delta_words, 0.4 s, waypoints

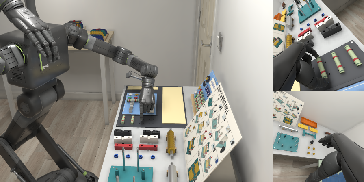R -293 292 866, -1 100 0, 89 1 -45, 96, tips 15 -12 123, 21 106 124, 4 106 125, -13 107 122, -28 104 102. L 9 780 1334, -12 99 2, 3 -1 100, 40, tips 15 -9 124, 15 -84 125, 6 -45 62, -10 -42 56, -22 -42 51. Base. Camera 818, -1 44 90, 100 2 0

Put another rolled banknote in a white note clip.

R away 1 tipaway 0 L left 8 up 18 away 26 tipaway 1 ccw 18 tipright 1 close 15t502469495i502530495m500501500r500500500l501501500 B500500500
